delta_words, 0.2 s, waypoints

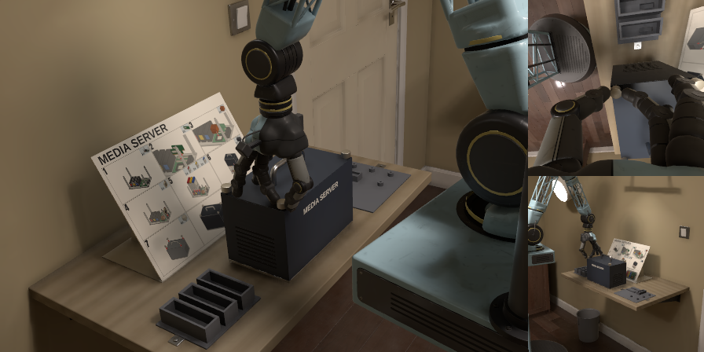R -12 594 1056, 0 100 0, -71 0 70, 18, tips 0 -22 176, 30 95 176, 0 20 178, -30 100 175. Base. Camera 796, -4 46 89, 100 8 0

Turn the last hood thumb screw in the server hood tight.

R right 1 up 1 ccw 12 close 1t500500499i500500500m500500499r500500500
